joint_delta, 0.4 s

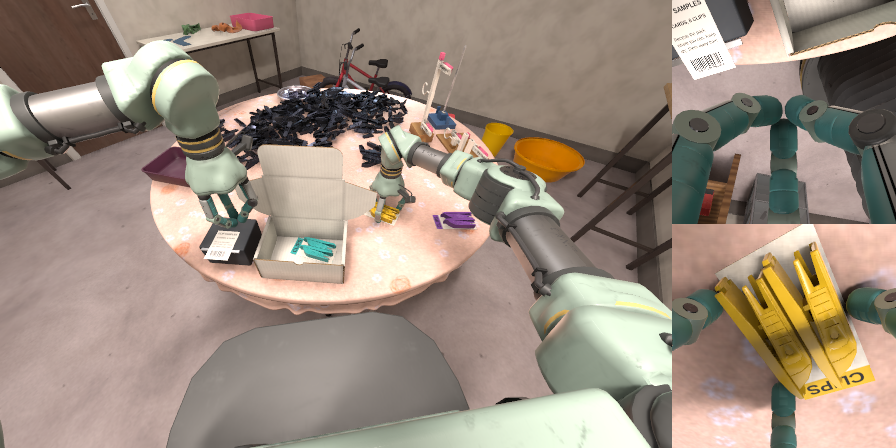R joints 77 26 -84 56 -133 98 95, 644 -245 18, 5 -4 -100, 8 100 -4, 81, tips 0 -49 147, 44 25 146, -40 23 146. L joints 102 34 -88 108 -117 117 -55, 458 140 227, 0 0 -100, 0 -100 0, 4, tips 0 10 147, 8 -5 146, -9 -5 146. Torso joints 264. Base. Head -8 48. Camera 104 -11 578, 66 -9 -75, -14 -99 0

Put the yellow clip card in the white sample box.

R499500500501498498502491t500507500i497499500m503499500 L500500500500500500500499t500500499i500500500m500500500 B500500500
